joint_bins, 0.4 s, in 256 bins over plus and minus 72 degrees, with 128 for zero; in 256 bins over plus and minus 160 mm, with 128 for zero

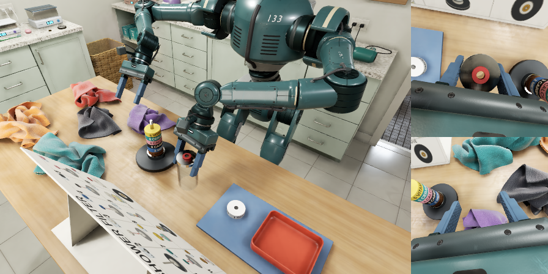R joints 79 74 -87 127 -132 55 -124, 494 -266 149, 69 13 -71, 17 -99 -2, 72. L joints 88 25 -95 88 -114 71 -117, 581 80 109, 43 -4 -90, -8 -100 1, 57. Torso joints 414. Base. Camera 918 413 610, -60 -47 -65, -62 78 1

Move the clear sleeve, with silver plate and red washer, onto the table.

128 128 128 128 128 128 128 168 124 128 126 127 124 124 129 110 128 128 128 128
